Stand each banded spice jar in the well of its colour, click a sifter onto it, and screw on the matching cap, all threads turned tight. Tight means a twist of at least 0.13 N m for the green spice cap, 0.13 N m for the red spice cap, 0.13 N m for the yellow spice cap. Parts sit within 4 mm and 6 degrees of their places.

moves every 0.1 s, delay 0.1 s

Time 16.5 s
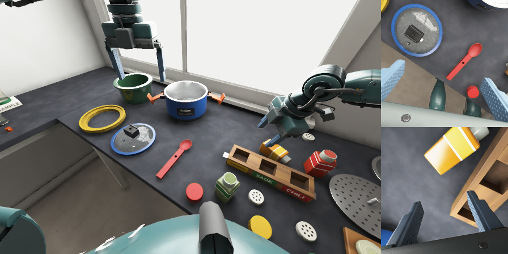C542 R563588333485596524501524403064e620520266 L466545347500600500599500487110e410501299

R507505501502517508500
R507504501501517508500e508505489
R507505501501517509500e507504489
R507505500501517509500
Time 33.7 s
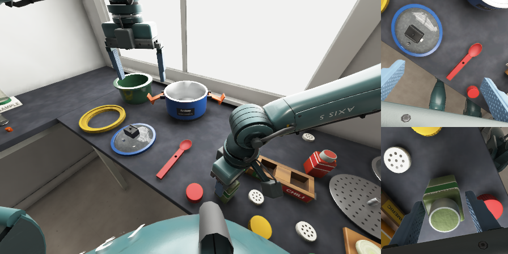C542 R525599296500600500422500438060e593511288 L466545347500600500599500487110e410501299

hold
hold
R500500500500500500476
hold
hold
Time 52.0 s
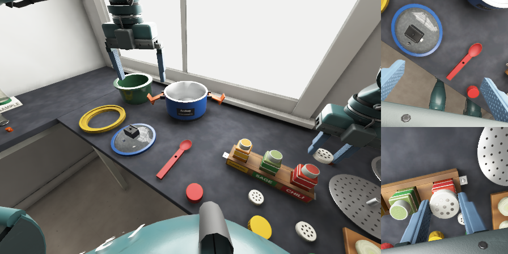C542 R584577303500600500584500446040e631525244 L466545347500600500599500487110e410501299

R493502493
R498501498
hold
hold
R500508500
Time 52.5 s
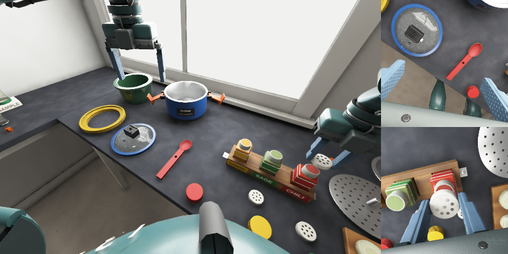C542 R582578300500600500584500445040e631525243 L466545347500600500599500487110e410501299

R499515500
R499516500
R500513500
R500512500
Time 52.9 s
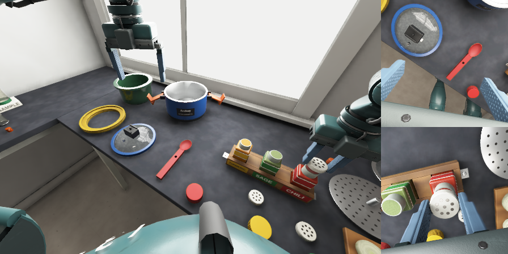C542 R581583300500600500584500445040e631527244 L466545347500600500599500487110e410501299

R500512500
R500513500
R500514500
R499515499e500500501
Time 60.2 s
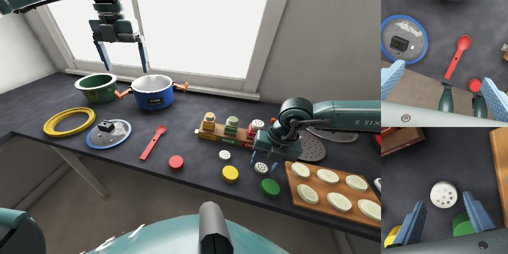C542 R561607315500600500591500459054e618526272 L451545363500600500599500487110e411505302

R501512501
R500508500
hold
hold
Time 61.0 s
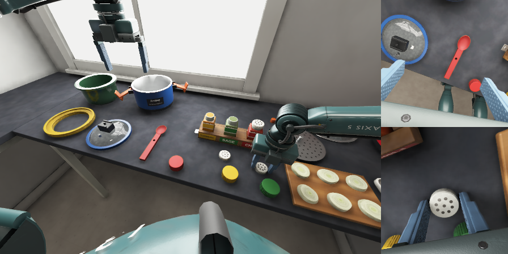C542 R562611316500600500591500459041e617528274 L451545363500600500599500487110e411505302

hold
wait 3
R500493501
R499485502
R496474507500499500500
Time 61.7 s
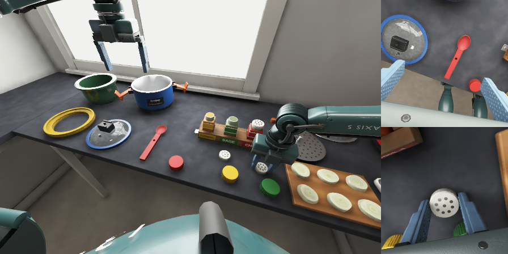C542 R562610316500600500591500459040e617528273 L451545363500600500599500487110e411505302

R492467514500498500500
R487465523500497500500
R482466529500497500500e478483518
R480468534500497500500
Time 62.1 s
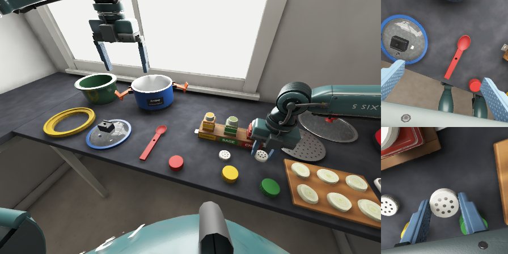C542 R558598322500600500592500461040e614523275 L451545363500600500599500487110e411505302

R479471536500497500500
R479475537500497500500
R478477538501497500500
R479480536501497500500
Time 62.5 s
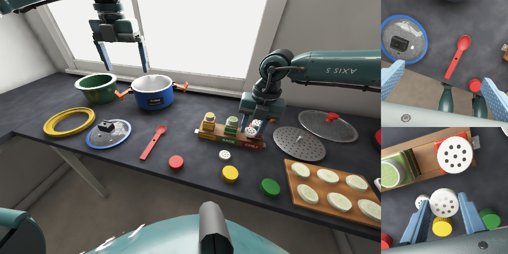C542 R550585337500600499594500466040e602518285 L451545363500600500599500487110e411505302

R481484532
R486489524500499500500
R491494516500499500500
R496498508
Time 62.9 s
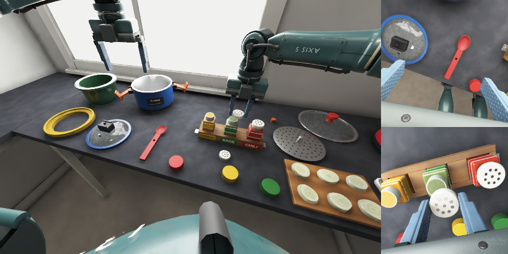C542 R542578350500600499595500468040e590518292 L451545363500600500599500487110e411505302

hold
hold
R500500500
R500501500
R500507501
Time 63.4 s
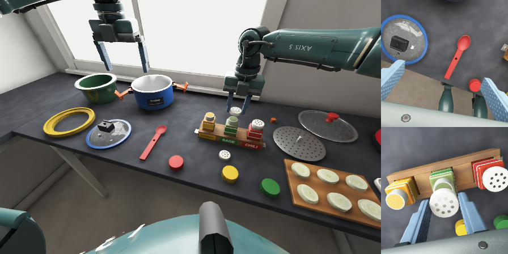C542 R541577352500600500595500469040e588518294 L451545363500600500599500487110e411505302

R500514501
R500516501
R500514501
R500512500
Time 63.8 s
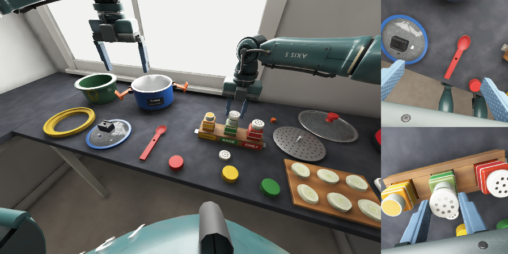C542 R541583353500600500595500469040e588520294 L451545363500600500599500487110e411505302

R500512500e500503501
R500513500e499502501
R500514500
R499515500
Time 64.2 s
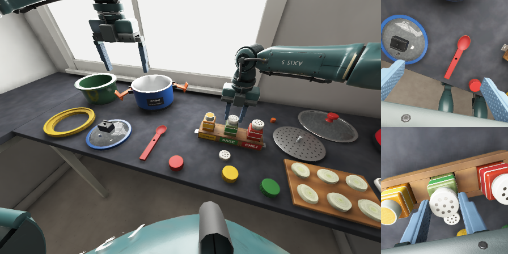C542 R541587353500600500595500469040e588522295 L451545363500600500599500487110e411505302

R500519500
R500520499
hold
hold
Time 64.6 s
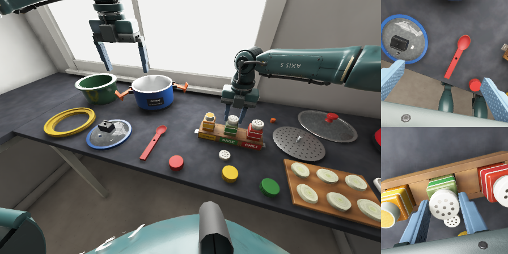C542 R541589353500600501595500469041e588523296 L451545363500600501599500487110e411505302

hold
R499508499
R499503499
R499498499
R499493499
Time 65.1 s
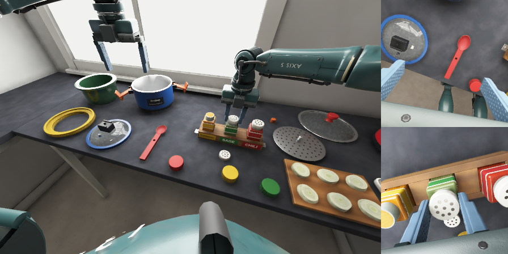C542 R541588353500600501595500469040e588522295 L451545363500600500599500487110e411505302

R499492499
R500495500
hold
hold
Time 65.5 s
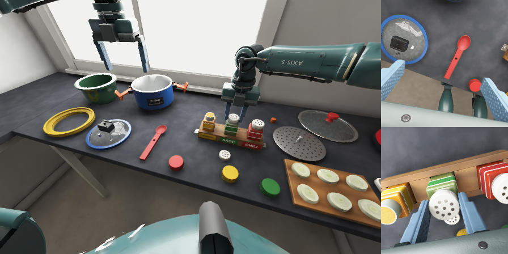C542 R541587353500600500595500469040e588522295 L451544363500600500599500487110e411505302

R500501500
R500503500
R500505500
R500505500
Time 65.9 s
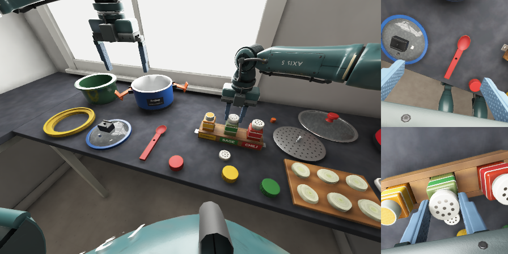C542 R541587353500600500595500469040e588522295 L451545363500600500599500487110e411505302

hold
hold
R500501500500500500516
hold
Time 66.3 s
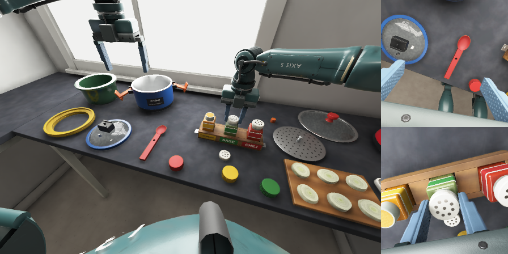C542 R541588353500600500595500469040e588523295 L451545363500600500599500487110e411505302

hold
hold
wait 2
R500493500
R499488498
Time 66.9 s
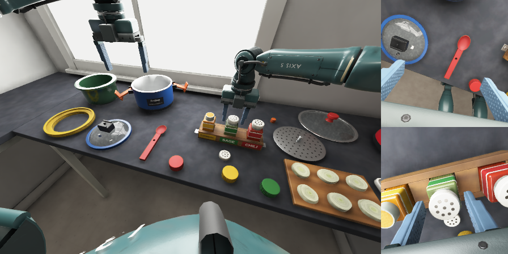C542 R541589353500600500595500469056e588523295 L451545363500600500599500487110e411505302

R498489494
R495497488
R493508480
R491519473500500500507
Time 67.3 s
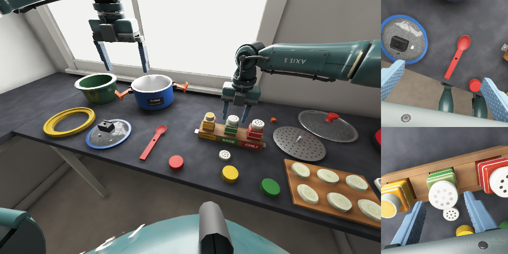C542 R540585350500600500595500469056e589521294 L451545363500600500599500487110e411505302

R489528469e508503497
R488533467
R489532470
R491529474
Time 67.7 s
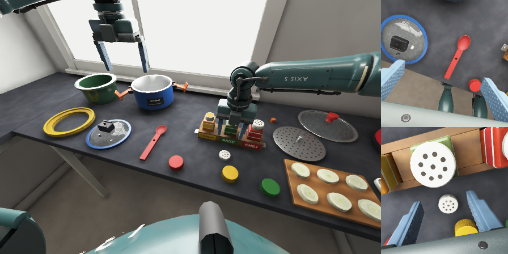C542 R535596338500600500595500469063e592522293 L451545363500600500599500487110e411505302

R494521481
R496513488
R498507494
hold
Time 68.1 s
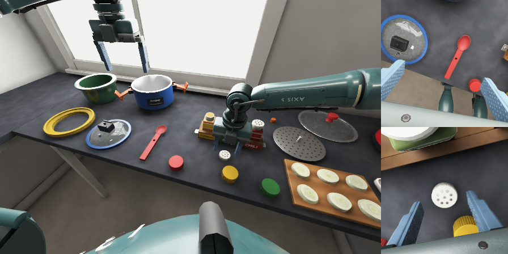C542 R532605329500600500595500469063e593525293 L451545363500600500599500487110e411505302

hold
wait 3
R500500501
hold
R500500501
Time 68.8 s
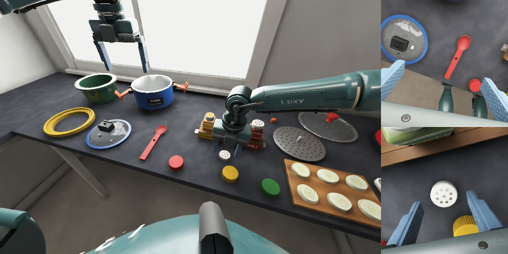C542 R532606329500600500595500469063e593526293 L451545363500600500599500487110e411505302

hold
hold
R501505502500500500491
R502509503
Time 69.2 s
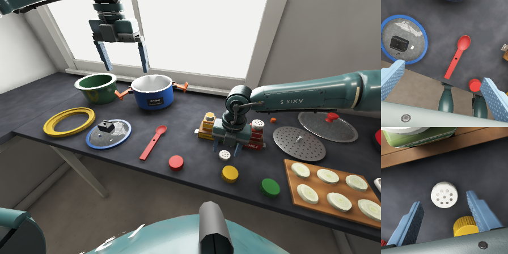C542 R532606329500600500595500469063e593526293 L451545363500600500599500487110e411505302

R501512503
R500511501
R500508500
R500504500
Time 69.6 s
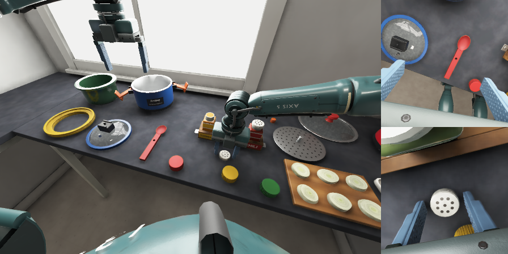C542 R533611330500600500595500469054e593528294 L451545363500600500599500487110e411505302

hold
hold
R500500500500500500476
hold
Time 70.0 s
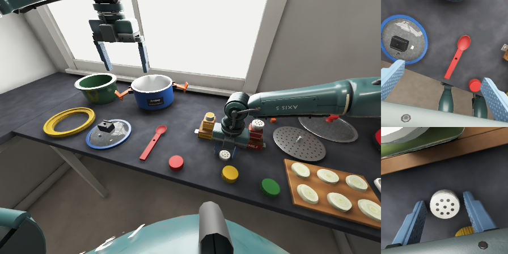C542 R533611330500600500595500469054e592529294 L451545363500600500599500487110e411505302

hold
hold
hold
hold
R500492501
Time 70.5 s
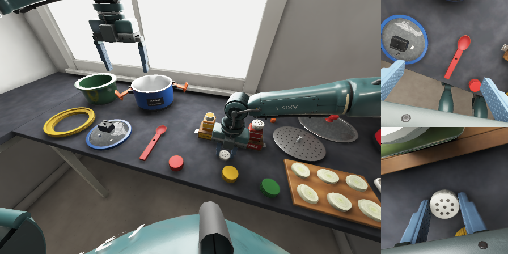C542 R533611330500600500595500469040e592529294 L451545363500600500599500487110e411505302

R499483502
R497471508
R494463516e491482500
R490459523
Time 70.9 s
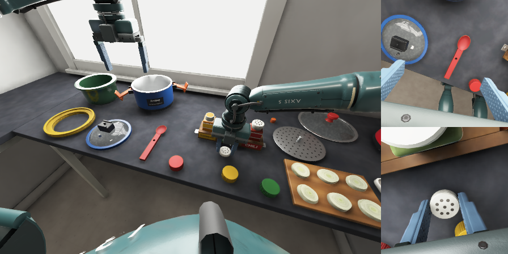C542 R532605332500600500595500469040e592526294 L451545363500600500599500487110e411505302

R486460529
R485462534
R484466537
R484472537
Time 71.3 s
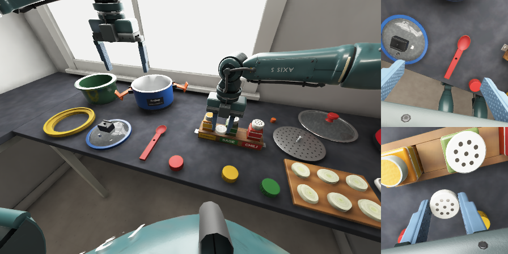C542 R527587344500600499595500469040e584520296 L451545363500600500599500487110e411505302

R485479535
R488487528
R492494519
R497499509
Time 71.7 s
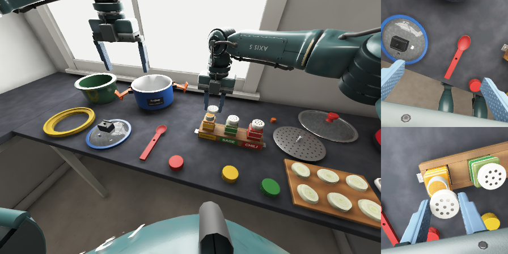C542 R521578358500600499595500469040e569520300 L451545363500600500599500487110e411505302

R499500503
hold
hold
R500508500
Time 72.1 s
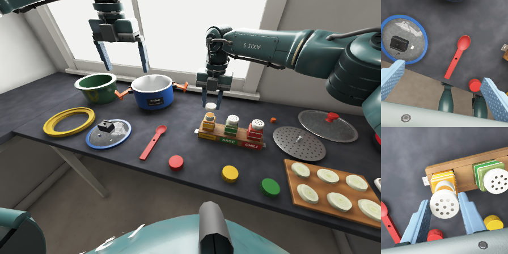C542 R520577360500600500595500469040e566521301 L451545363500600500599500487110e411505302

R500514500
R500516500
R500513500
R500513499
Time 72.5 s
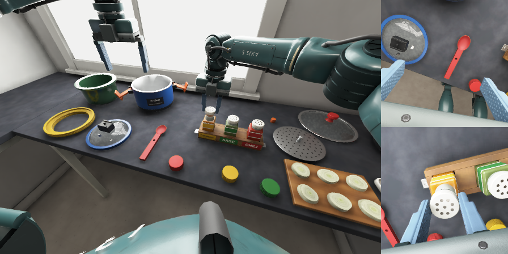C542 R520582360500600500595500469040e567523301 L451545363500600500599500487110e411505302

R500512500
R501512500
R500513500
R500515500
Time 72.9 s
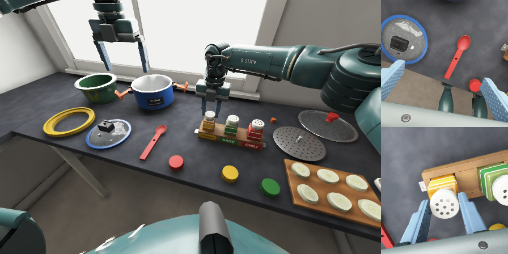C542 R520587360500600500595500469040e567525302 L451545363500600500599500487110e411505302

R500519500
R500520500
hold
hold
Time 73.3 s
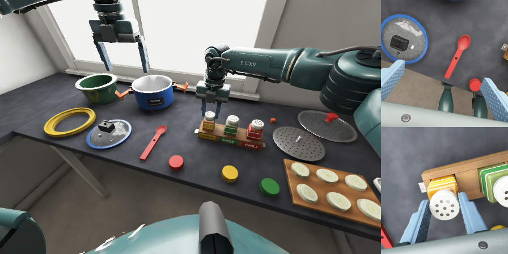C542 R520588361500600501595500469041e567526302 L451545363500600501599500487110e411505302

hold
R500509500
R500503500
R500498500
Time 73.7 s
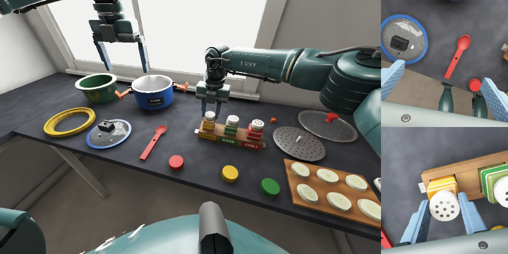C542 R520588360500600501595500469040e567526302 L451545363500600500599500487110e411505302

R500493500
R499492500
hold
hold
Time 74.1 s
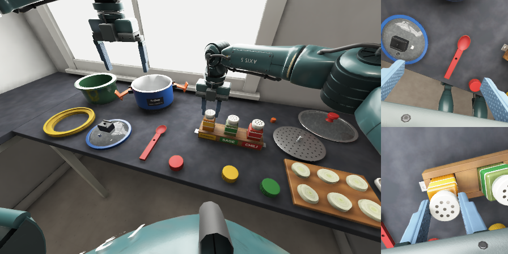C542 R520586360500600500595500469040e567525302 L451544363500600500599500487110e411505302

hold
R500502500e500497499
R500504500
R500504500
R500504500
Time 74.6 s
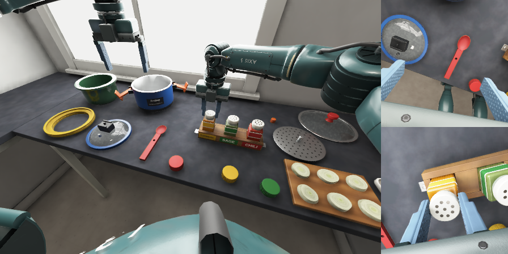C542 R520587360500600500595500469040e567525302 L451545363500600500599500487110e411505302

R500503500
hold
hold
hold
R500500500500500500516
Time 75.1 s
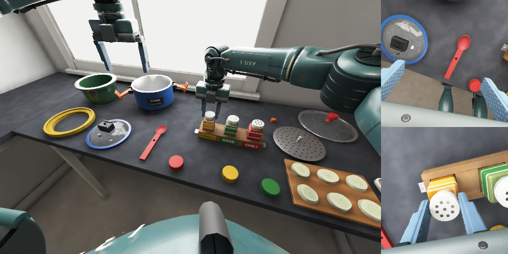C542 R520588360500600500595500469040e567525302 L451545363500600500599500487110e411505302

hold
hold
hold
hold
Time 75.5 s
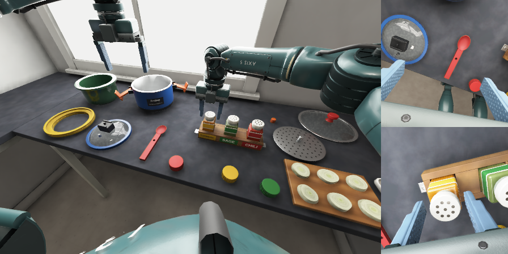C542 R520588360500600500595500469056e567525302 L451545363500600500599500487110e411505302

hold
R500492499500499500500
R498484497500498500500
R493482491500497500500
R486487482500495500500
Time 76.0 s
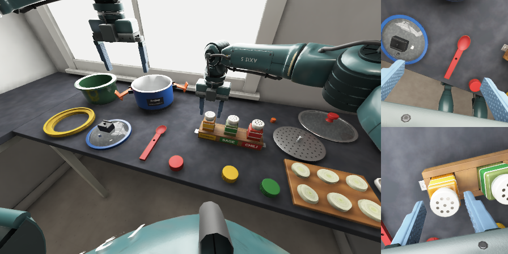C542 R520585359500600500595500470056e567524301 L451545363500600500599500487110e411505302

R477497471500493500500
R471508463500492500516
R468518460500491500500
R468523460500490500500
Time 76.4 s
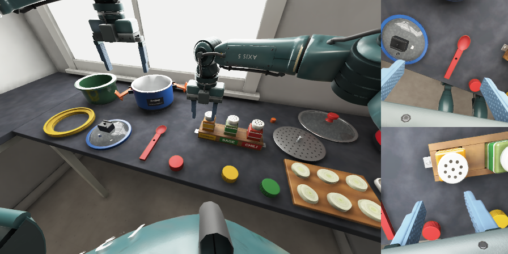C542 R511584349500600500598500479061e568520300 L451545363500600500599500487110e411505302

R468526460499490500500e489504502
R469528461499491500500e485506503
R471528463500491500500e483507503
R473525466500492501500e483508503
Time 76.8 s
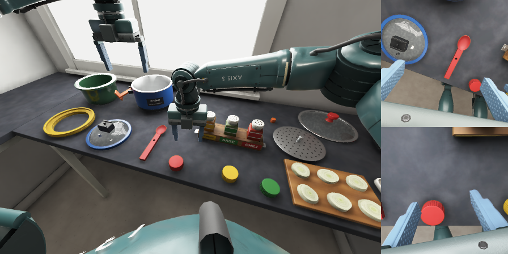C542 R497594332501600500600499493072e563522301 L451545363500600500599500487110e411505302

R480519475500494501500
R488512484500496500500
R494506493500498500500
hold
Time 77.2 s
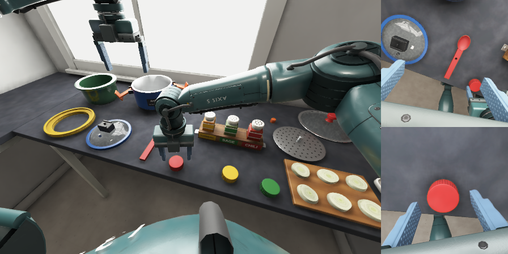C542 R488603321500600501600500503072e557525302 L451545363500600500599500487110e411505302

hold
hold
R501507502500500500491
R501515503
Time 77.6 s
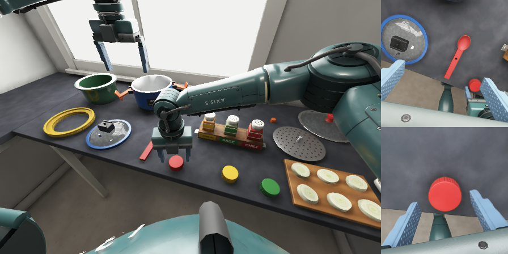C542 R488603320500600500600500503072e557525302 L451545363500600500599500487110e411505302

R500518502
R499516501
R500511500
hold
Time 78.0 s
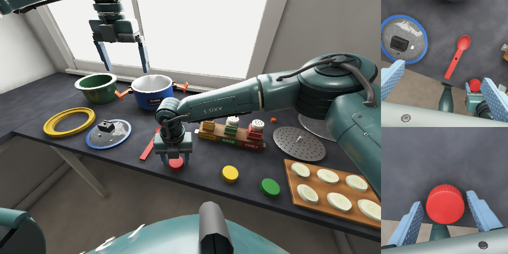C542 R488610321500600500600500503063e556529303 L451545363500600500599500487110e411505302

hold
R500500500500500500479
hold
hold
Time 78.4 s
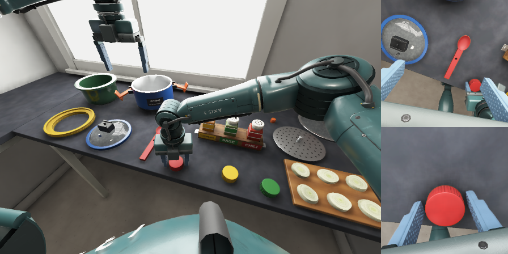C542 R488611321500600500600500503057e556530303 L451545363500600500599500487110e411505302

hold
hold
hold
R500500500500500500491
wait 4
R501491501500499500500
R504481501
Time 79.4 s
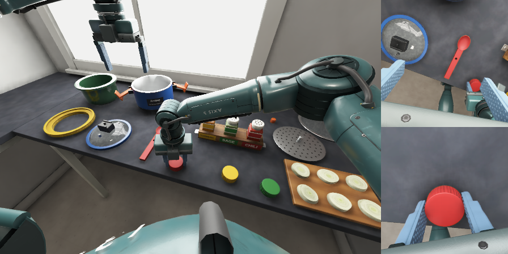C542 R488611321500600500600500503049e556530303 L451545363500600500599500487110e411505302

R514471505500497500500
R525467509500495500500
R536466513500494500500
R544470515499494500500
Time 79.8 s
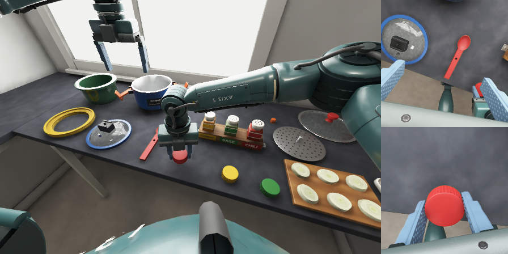C542 R493600323500600501600500508049e563524302 L451545363500600500599500487110e411505302

R548474517499493500500e539487489
R549477518500493499500
R550479518500494499500
R550482517500494500500
